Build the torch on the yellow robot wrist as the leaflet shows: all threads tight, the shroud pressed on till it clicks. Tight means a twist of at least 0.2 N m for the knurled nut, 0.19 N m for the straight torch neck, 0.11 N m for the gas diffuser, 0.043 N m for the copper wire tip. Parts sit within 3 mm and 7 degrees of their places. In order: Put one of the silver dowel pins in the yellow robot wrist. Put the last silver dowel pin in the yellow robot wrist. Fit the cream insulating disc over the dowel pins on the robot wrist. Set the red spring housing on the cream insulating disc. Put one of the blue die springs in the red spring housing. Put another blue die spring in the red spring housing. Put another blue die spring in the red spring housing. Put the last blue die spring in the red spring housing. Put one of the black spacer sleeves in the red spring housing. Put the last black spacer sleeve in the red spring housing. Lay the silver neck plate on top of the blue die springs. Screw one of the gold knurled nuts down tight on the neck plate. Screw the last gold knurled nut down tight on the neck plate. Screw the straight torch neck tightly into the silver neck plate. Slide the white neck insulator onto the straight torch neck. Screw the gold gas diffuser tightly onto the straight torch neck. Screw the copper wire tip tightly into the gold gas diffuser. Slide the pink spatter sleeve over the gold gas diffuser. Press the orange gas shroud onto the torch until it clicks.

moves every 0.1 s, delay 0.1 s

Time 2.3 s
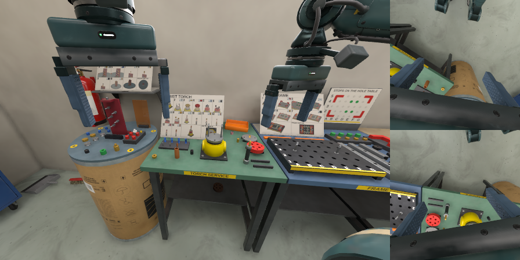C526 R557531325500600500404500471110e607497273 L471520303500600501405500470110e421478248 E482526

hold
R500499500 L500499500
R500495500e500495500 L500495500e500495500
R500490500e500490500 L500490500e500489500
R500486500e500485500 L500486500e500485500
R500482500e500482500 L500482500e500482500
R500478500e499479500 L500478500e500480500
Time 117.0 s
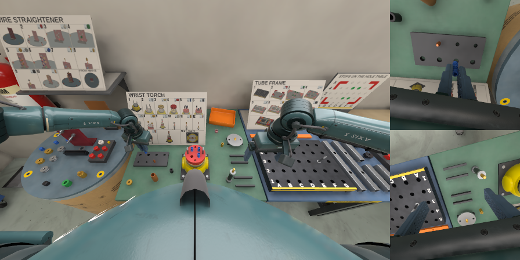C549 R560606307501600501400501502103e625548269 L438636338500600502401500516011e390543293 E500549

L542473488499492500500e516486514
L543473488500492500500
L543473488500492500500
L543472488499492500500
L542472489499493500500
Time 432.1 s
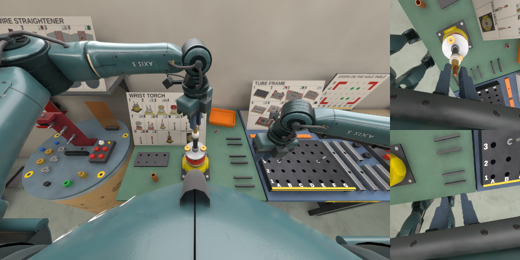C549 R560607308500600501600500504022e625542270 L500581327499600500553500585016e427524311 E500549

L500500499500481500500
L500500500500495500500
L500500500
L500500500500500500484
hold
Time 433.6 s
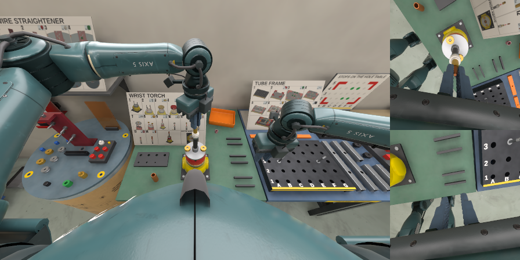C549 R560607308500600501600500504022e625542270 L500581327499600501573500568007e427525311 E500549

L500500500499554500500
L500500500499554500500
L500500500500553499500
L500500500500553499500
L500500500500553500500
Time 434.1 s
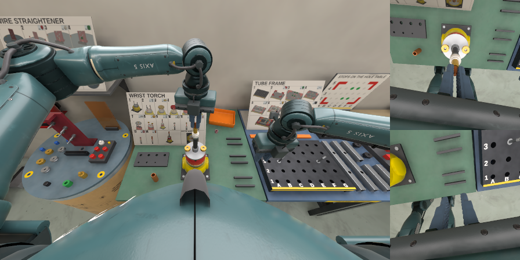C549 R560607308500600501600500504022e625542270 L500581327499600500596501473007e427527311 E500549

L501500500500553500500
L500500500500553499500e500500500
L500500500500553499500
L501500500500553500500
L501500500500553500500
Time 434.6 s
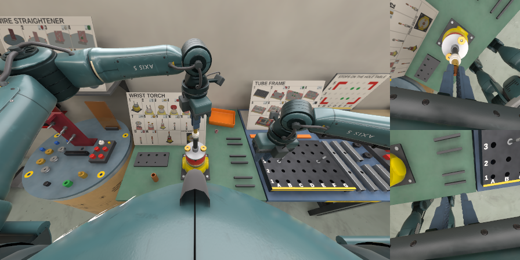C549 R560607308500600501600500504022e625542270 L500581327500600501528501404007e426528311 E500549

L500500500499554500500
L500500500499554500500
L501500500500553500500
L501500500500553499500
L500500499499553499500
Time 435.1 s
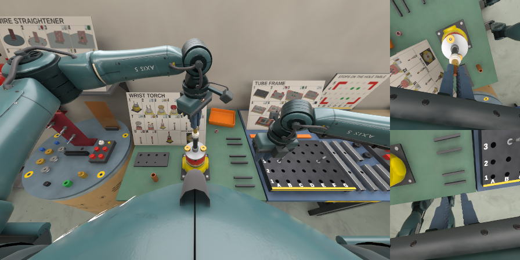C549 R560607308500600501600500504022e625542270 L500581327499600501433500426007e427530311 E500549

L500501499500553500500
L500501500500553500500e500500500
L500501500499553500500
L500501500500553500500
L500501499500553500500
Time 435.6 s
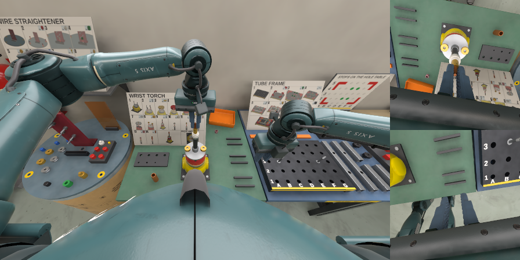C549 R560607308500600501600500504022e625542270 L500582327500600500402500518007e427531311 E500549

L500501500500553500500
L500501500500554500500
L500501500500541500500
L500501500500519500500
hold
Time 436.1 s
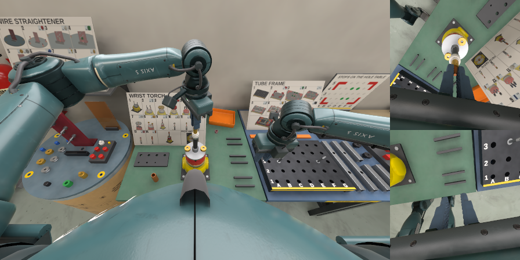C549 R560607308500600501600500504022e625542270 L500582327500600501457499591007e427533311 E500549

hold
L500501500500500500510
L500501500500500500509
L500500500
hold
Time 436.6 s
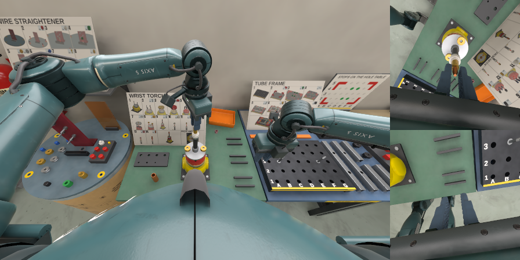C549 R560607308500600501600500504022e625542270 L500582327499600501462499592016e427533311 E500549

L500499500500496500500
L500500500500477500500
L500500500500457500500
L500500500500448500500
L500500500500447500500
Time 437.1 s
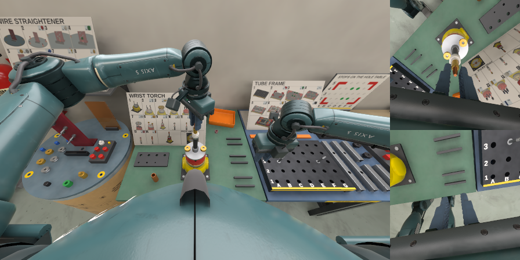C549 R560607308500600501600500504022e625542270 L500582327500600500433499574016e427533311 E500549

L500500500500447500500e501496500
L500500500500447500500
L500500500500447500500
L500500500500447500500
L500500500500446500500
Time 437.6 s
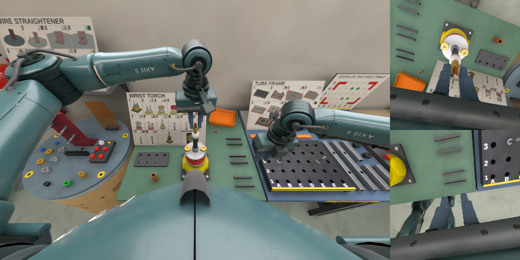C549 R560607308500600501600500504022e625542270 L500581327499600500402500482016e427531311 E500549

L500500500500447500500
L500500500500447500500
L500500500500447500500
L500500500500447500500
L500500500500447500500
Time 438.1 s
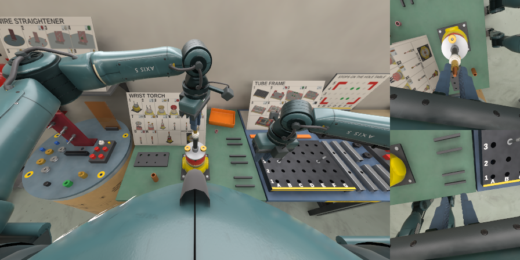C549 R560607308500600501600500504022e625542270 L500582327500600500464500407016e427530311 E500549

L500500500500447500500
L500500500500446501500
L500500500500447501500e501495500
L500500500500447500500
L500500500501447500500
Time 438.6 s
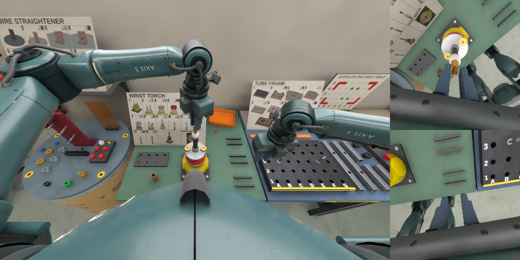C549 R560607308500600501600500504022e625542270 L500582327499600500561500421016e427529311 E500549

L499500500500447500500
L500500500500447500500
L500500500500446501500
L500500500500447501500
L500500500500447500500
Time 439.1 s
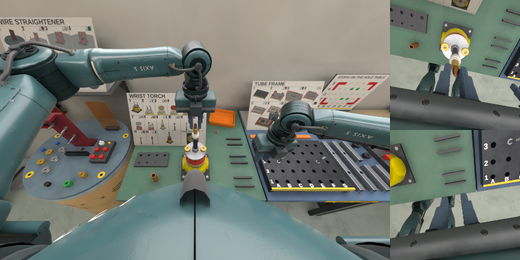C549 R560608308500600501600500504022e625542270 L500582327499600500599501510016e427528311 E500549

L500500500500447500500e500494499
L500500500500447500500
L500500500500446500500
L500500500500450500500
L500500500500470500500
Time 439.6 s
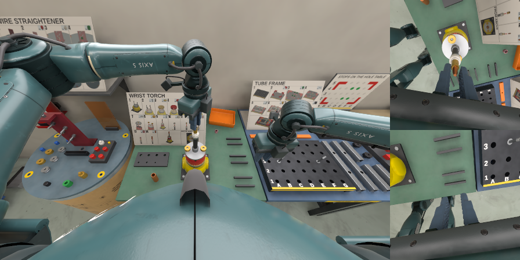C549 R560607308500600501600500504022e625542270 L500582327500600500543500590016e426525311 E500549

L500500500500490500500
hold
L500500500500500501484
hold
L500500500500500500500
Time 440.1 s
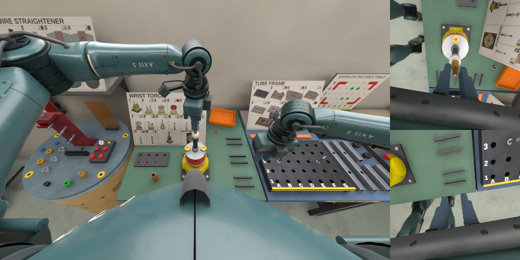C549 R560607308500600501600500504022e625542270 L500582327499600500517500599013e427524311 E500549

hold
L500500500500504500500
L500500500500523500500
L500500500500543500500
L500500500500551499500
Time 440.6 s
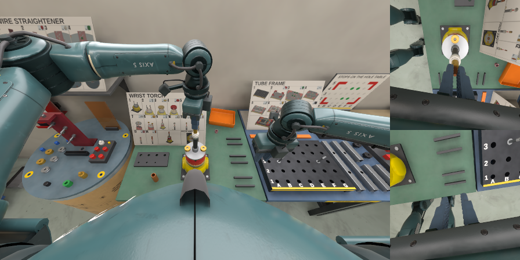C549 R560607308500600501600500504022e625542270 L500582327499600500532500595008e427524311 E500549

L500500500500553499500
L500500500500553500500
L500500500500553500500
L500500500500553500500
L500500500500553500500
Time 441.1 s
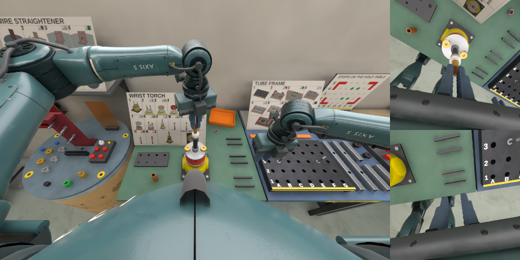C549 R560607308500600501600500504022e625542270 L500582327500600501597500524008e426527311 E500549

L500499500500554500500
L500499500500554500500
L500499500500553500500e501498500
L500499500500553500500
L500499500499553500500
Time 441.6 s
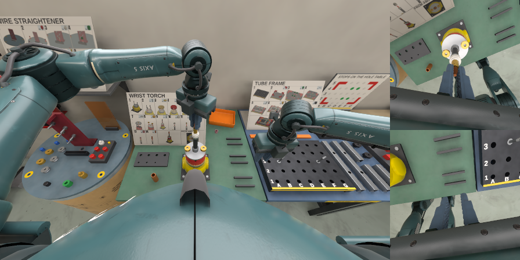C549 R560607308500600501600500504022e625542270 L500582327500600501571501430008e426528311 E500549

L500499500499553500500
L501499500500553500500
L501499500500553500500
L500499500500553499500
L500499500500553499500
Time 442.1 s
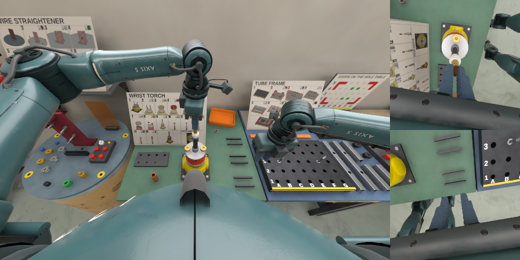C549 R560607308500600501600500504022e625542270 L500582327499600500478500402008e427530311 E500549

L501499500500553500500
L500499500500554500500
L500499500500554500500
L500499500500553500500
L500499500500553500500
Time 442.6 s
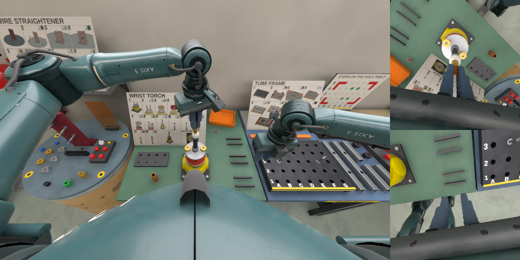C549 R560607308500600501600500504022e625542270 L500582327500600500405500468007e426531311 E500549

L500499500500554500500e501497500
L500500500500554500500
L500500500500553500500
L500500500500553500500
L500500500500550500500
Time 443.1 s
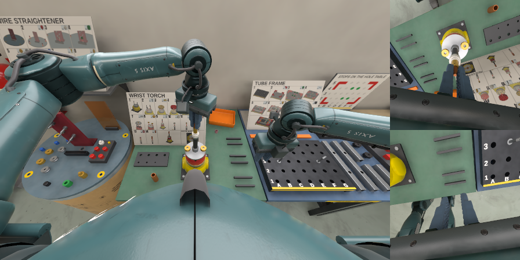C549 R560607308500600501600500504022e625542270 L500581327500600501423499564008e426531311 E500549

L500500500500531500500
L500500500500511500500
hold
hold
L500500500500500500510
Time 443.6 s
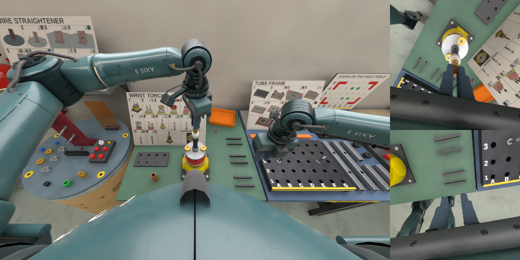C549 R560607308500600501600500504022e625542270 L500581327500600501461499592008e427532311 E500549

L500500500500500500508
hold
hold
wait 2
R501495499500492500516 L500493500
R502490498500484500500 L499487499
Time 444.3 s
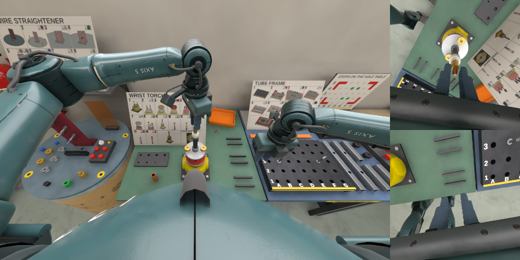C549 R560607308500600501600500504022e625542270 L500581327500600501461499592016e427532311 E500549

R502489498501481500500 L496483498500496500500
R502489498500481499500 L491483497500492500500
R502489498500481499500 L481492495500487500500
R502489498500481500500 L471504492500484501500
R502489497500481500500 L466514491499482501500
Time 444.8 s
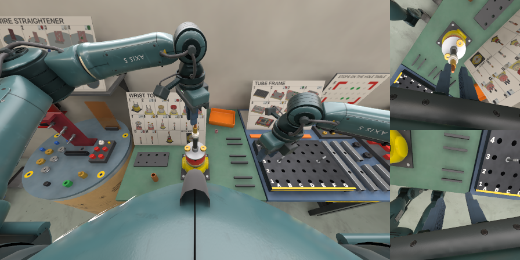C549 R561601307500600501593500538038e626540268 L495574326500600501450499587016e422529310 E500549

R502489497500481500500 L467519490499482500500
R502489498500481500500 L467521490500482500500
R502489498500482500500 L467521491500482500500
R503489498500482499500 L467521491500482500500
R503489498500481499500 L468520491500482500500
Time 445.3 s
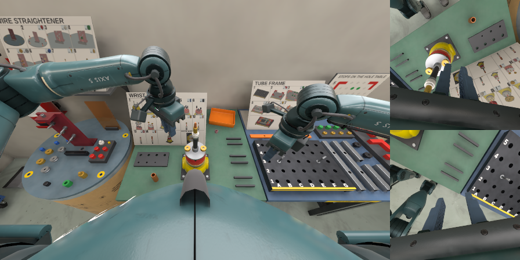C549 R563595305499600501573500568038e627538265 L477584320500600500424500565016e404534303 E500549

R502489498500481500500 L467520490500482501500
R502489498500482500500 L467520491500482501500e471505477
R502489498500482500500 L468520491500483500500
R502489497500481500500 L468521490499483500500
R502489497500481499500 L467521490499482500500
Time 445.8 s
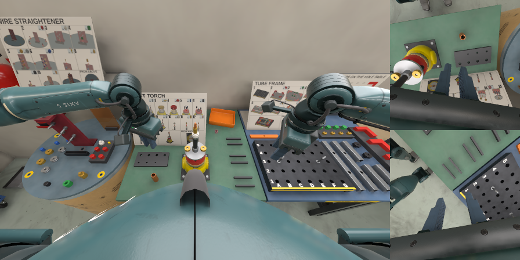C549 R564589304500600501544499590038e628536264 L458596315499600501406499535016e387539291 E500549

R503489498500481499500 L468520491500482500500
R502489498500481500500 L470519492500483500500
R502489498500482500500 L474516493500485500500
R502489498500482500500 L484510496
R503489498500481500500e500494497 L494503499500498501500
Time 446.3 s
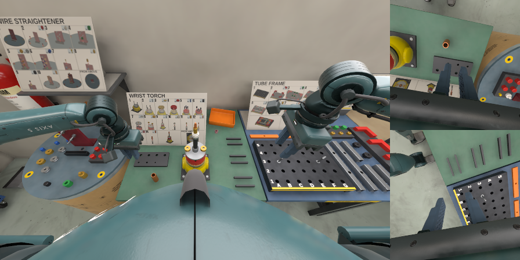C549 R565582303500600501509499600038e629535262 L441606311500600500400500503016e376542276 E500549

R503489498500481500500 L500500500
R503489498500482499500 L501500500500500500500
R502489497500482499500
R502489498500481500500
R502489498500481500500
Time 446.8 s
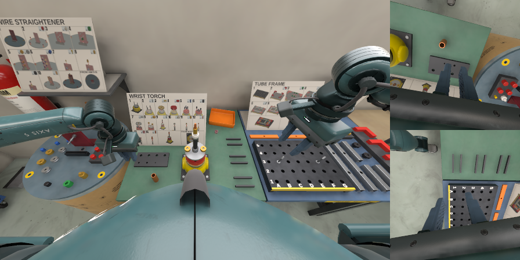C549 R567577302500600501473499596038e629533261 L440608310499600500400499501016e375543274 E500549

R502489498500482500500
R502489498500482500500
R502490498500483499500
R501494498500489499500
hold
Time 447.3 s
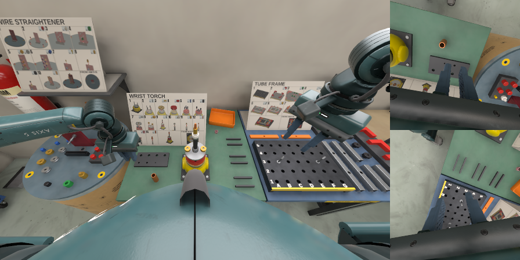C549 R568571301500600501441499581038e629532260 L440608310499600500400499501016e375543274 E500549

R500500500
hold
B500500501
B500500506
B499499516
B499498527
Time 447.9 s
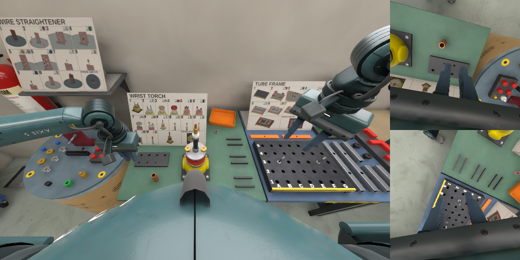C549 R568570300500600501439499579038e629532260 L440608310499600500400499501016e375543274 E500549

B498497538
B498497548
R500500500 B497497556
B497496563
B497495569
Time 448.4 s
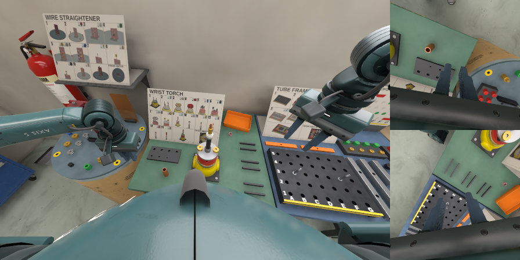C549 R568570300500600501439499579038e629532260 L440608310499600500400499501016e375543274 E500549

B497495574
B497495576
B497495576
B497496575
B497496572
